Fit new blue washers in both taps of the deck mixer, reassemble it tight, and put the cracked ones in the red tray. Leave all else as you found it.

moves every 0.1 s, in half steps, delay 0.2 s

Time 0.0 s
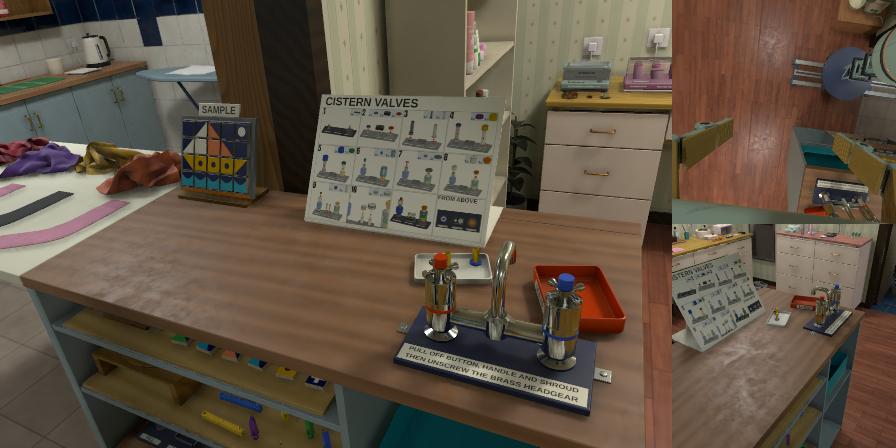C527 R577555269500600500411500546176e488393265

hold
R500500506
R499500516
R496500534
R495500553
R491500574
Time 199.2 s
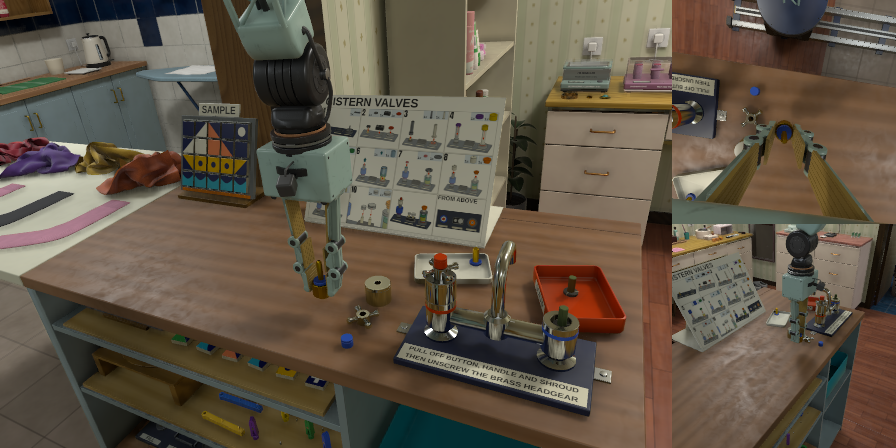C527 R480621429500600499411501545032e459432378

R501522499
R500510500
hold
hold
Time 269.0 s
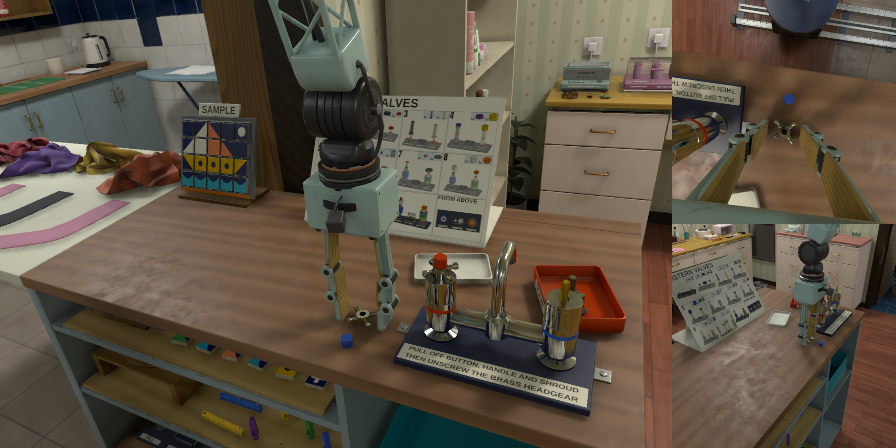C527 R497627419500600500411500546064e474436375

hold
hold
hold
hold
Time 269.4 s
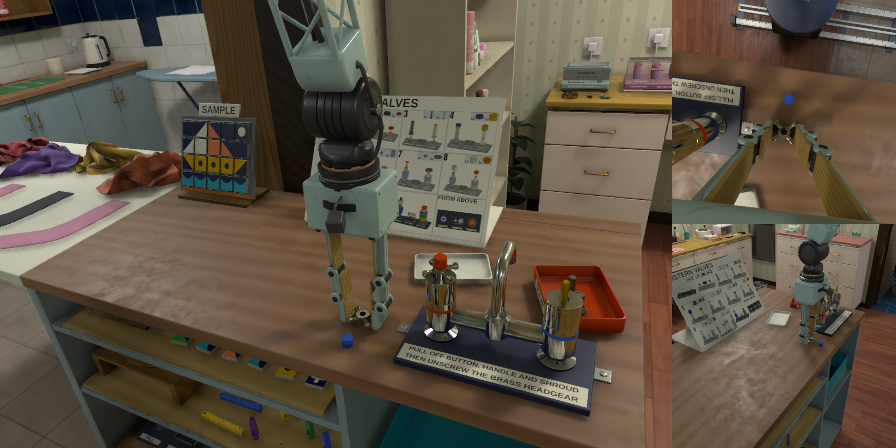C527 R497628419500600500411500546044e474436375

hold
R500488500
R500472500
R500446500
R503426500
R511412494
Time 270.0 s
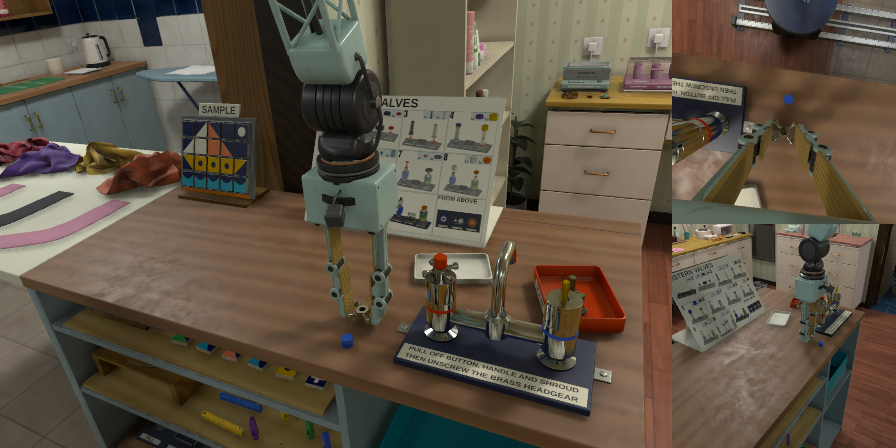C527 R497622419500600501411500546044e472432371

R524406489
R542408479
R558414473
R570420466
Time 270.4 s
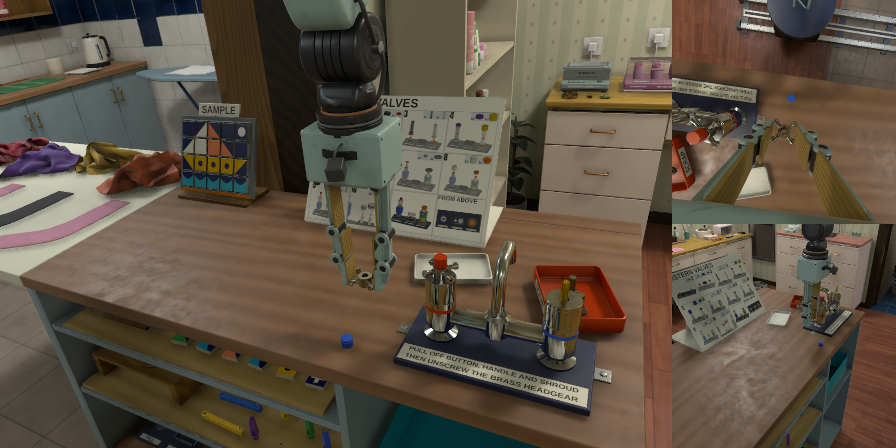C527 R502603416500600501411500546044e469420360

R575426463
R578430460
R581434460
R586448457
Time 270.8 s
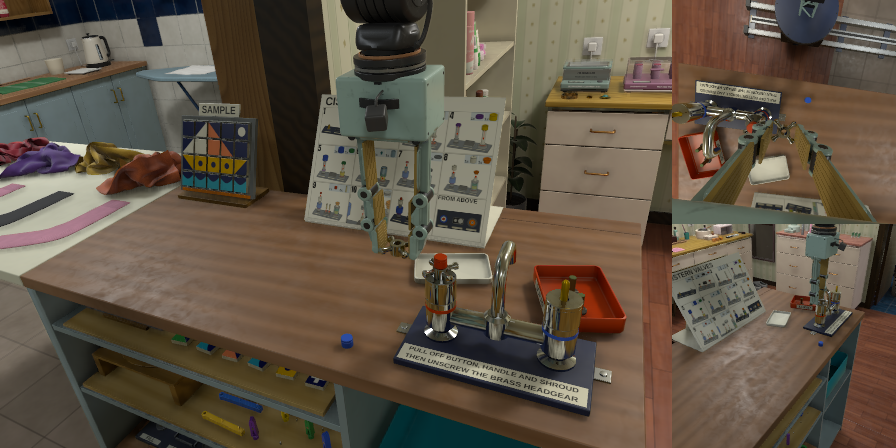C527 R517587409499600501411499546044e474412346

R593466456
R600486454
R599498453
R597510451
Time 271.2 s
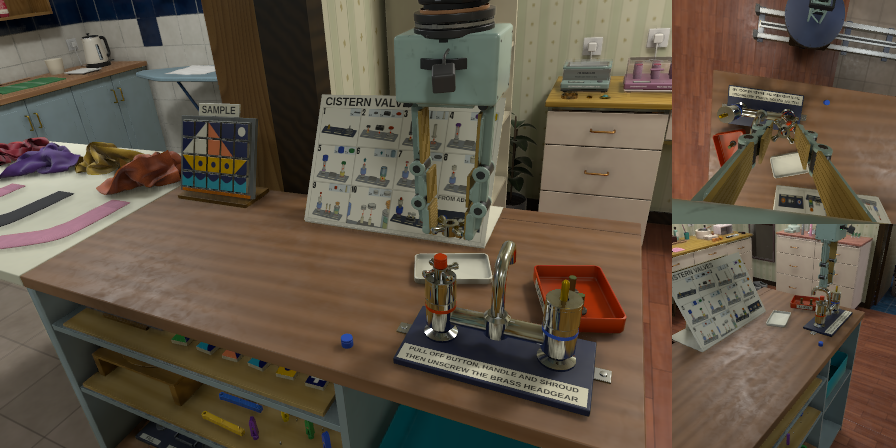C527 R536579400499600501411499546044e481410338

R597522454
R590540456
R581550460
R560544471
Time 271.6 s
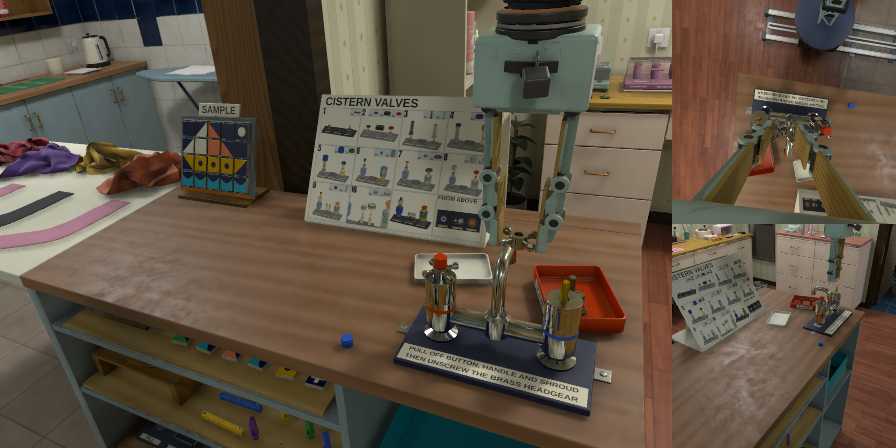C527 R555582390498600500411498546044e494415334

R539526482
R519510491
hold
hold
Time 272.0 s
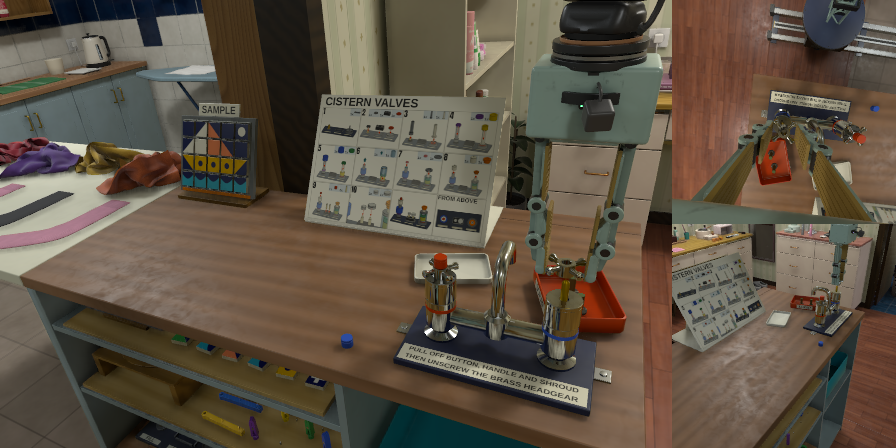C527 R565589386499600500411499546044e501420333

hold
R499510501
R499522501
R500530500
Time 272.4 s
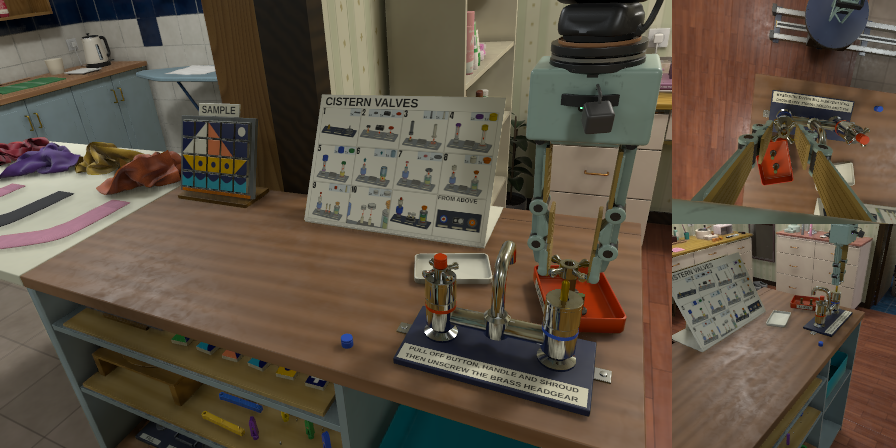C527 R565589386500600500411500546044e501420334

R500532500
R500532500
R500536500
R500540500
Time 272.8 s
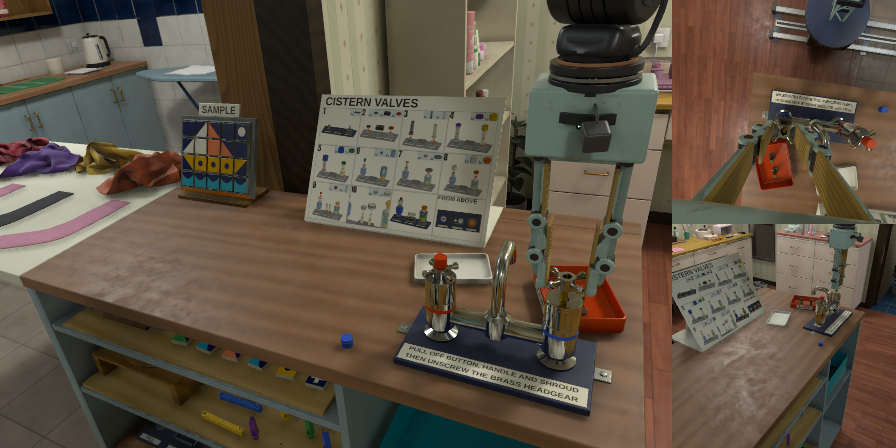C527 R565595386500600500411500546044e503423336

R500536500
R500526500
R500522500
R500514500
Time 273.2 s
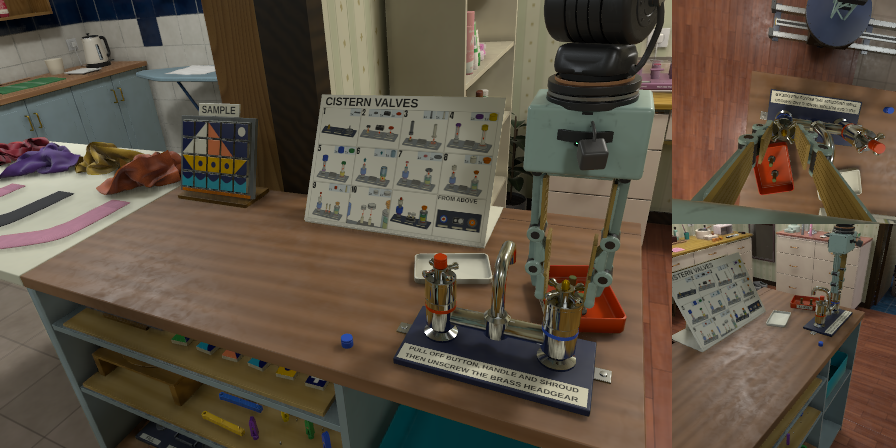C527 R565598386500600500411500546044e505425337

R500508500
R500506500
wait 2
R500506500500500500519
hold
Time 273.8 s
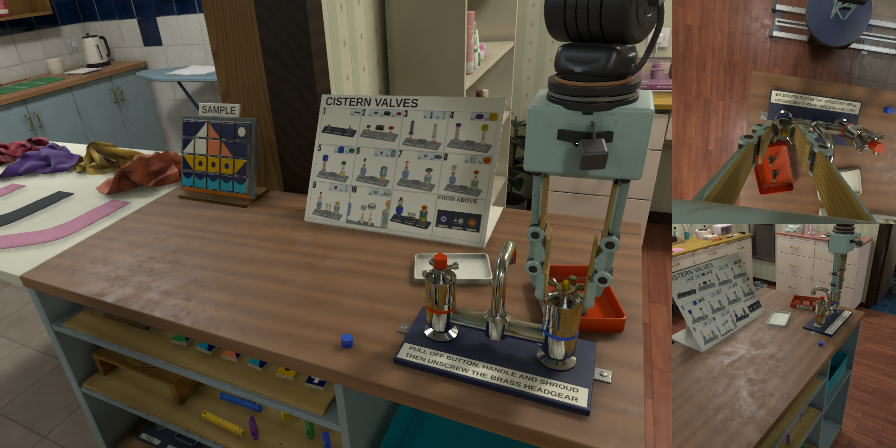C527 R565598386500600500411500546044e505425337

hold
hold
hold
hold
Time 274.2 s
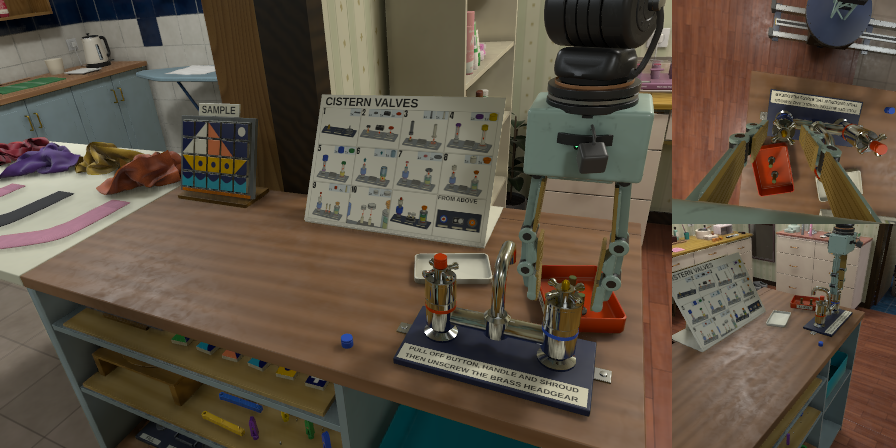C527 R565599386500600500411500546063e505425337

R500492500
R500478500
R500458500500500500474
R500436500
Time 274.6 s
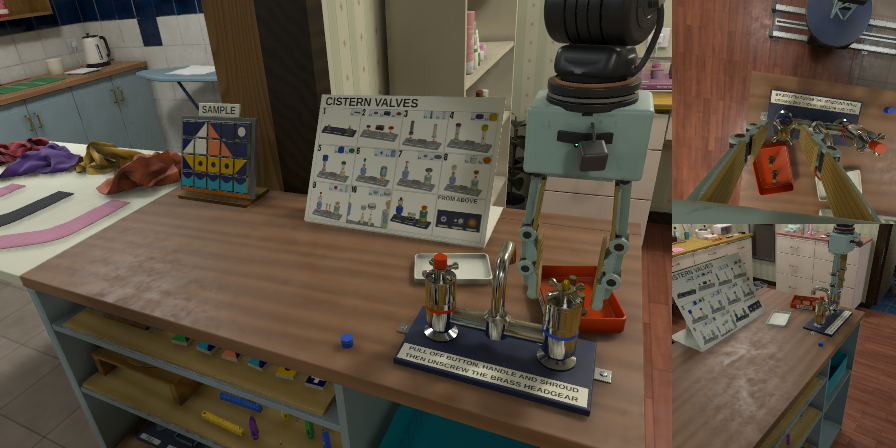C527 R565597386500600500411500546063e504424336

R493428502
R477440504
R455464513
R428484518
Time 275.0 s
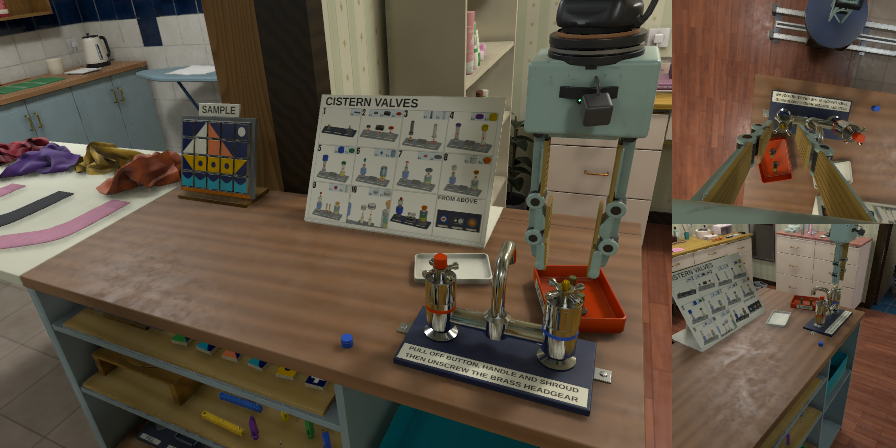C527 R563584386500600501411500546037e498417332

R409494524
R396500526
R392500528
R391500526
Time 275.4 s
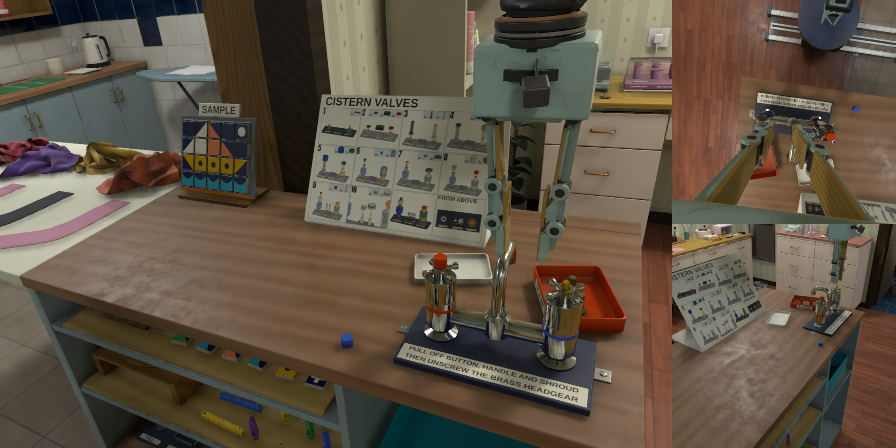C527 R545582391501600500411501546037e487411334

R395508528
R396520526
R400538525
R407556523
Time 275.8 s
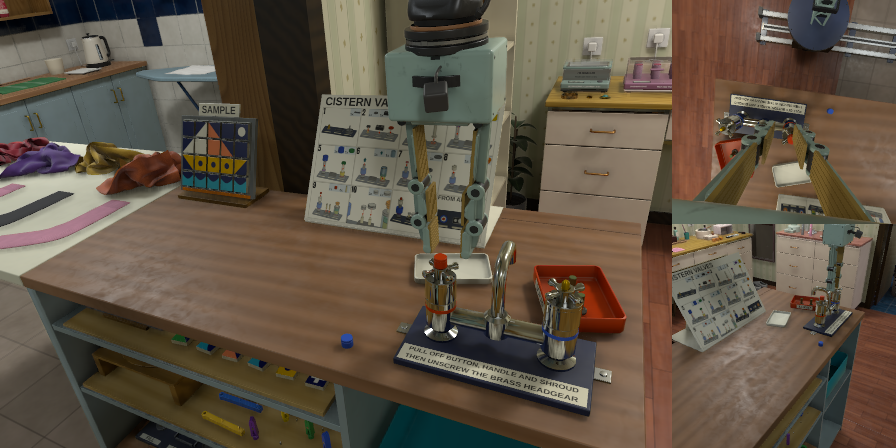C527 R523584396501600500411501546037e475407339

R413568523
R417576521
R420578521
R426582518
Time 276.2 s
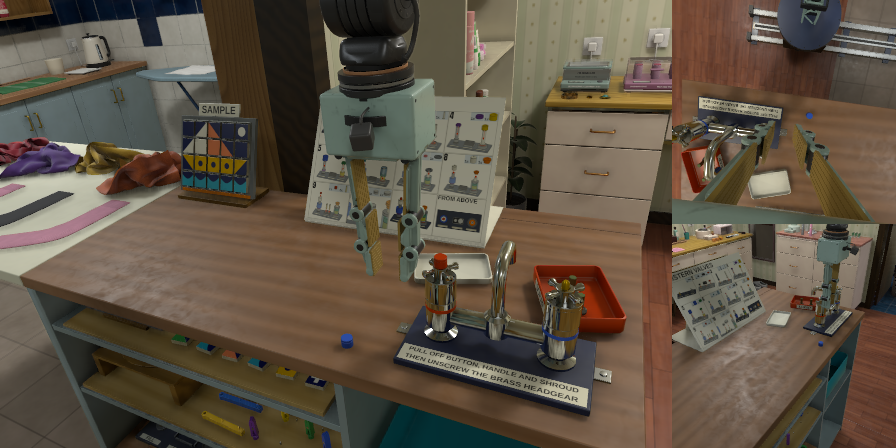C527 R504597401501600499411501546037e470412349

R437586515
R455588510
R476578508
R492558503
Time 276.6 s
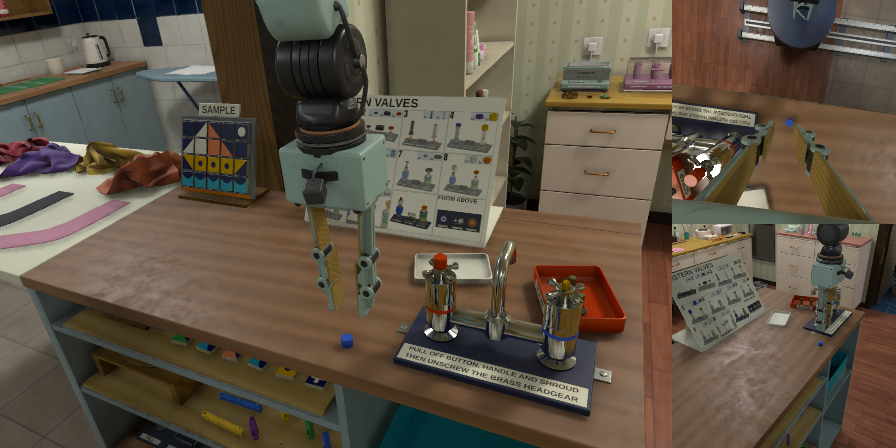C527 R491614405501600499411501546037e468422363

R499532499
hold
hold
hold
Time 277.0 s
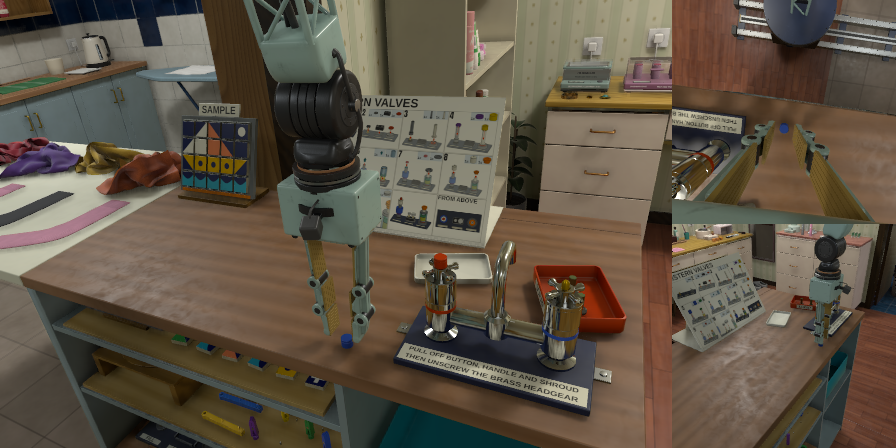C527 R490622405500600500411500546037e470427368

R501514501
R500526503
R500530503
R500522500
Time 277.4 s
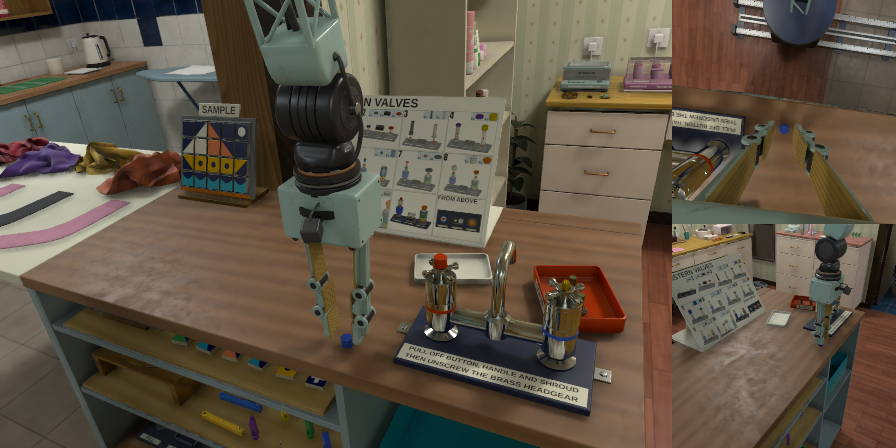C527 R490625405500600500411500546037e471429370

R500510497
hold
R500500500
R500500500500500500472
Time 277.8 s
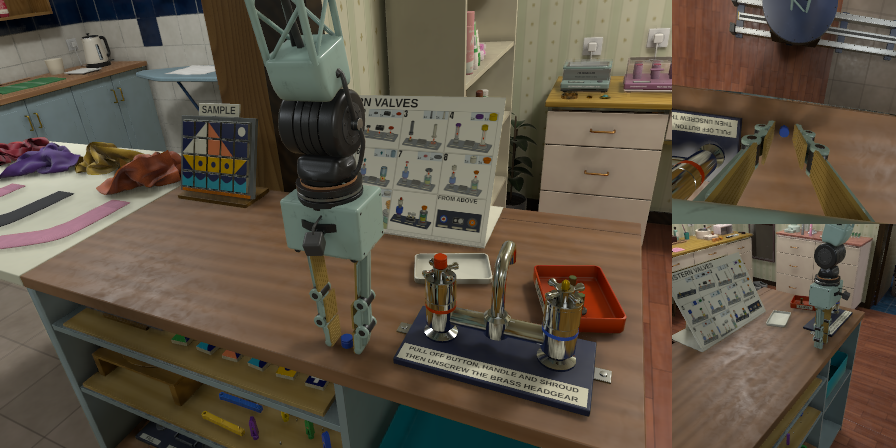C527 R490628405500600500411500546037e472432371

hold
R500500500
hold
hold
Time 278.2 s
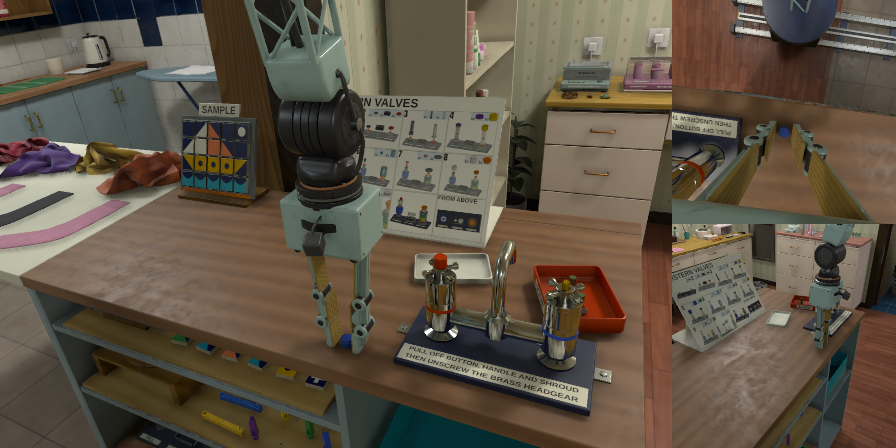C527 R490628405500600500411500546019e472432371

hold
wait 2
R500488500
R500472500
R506442497
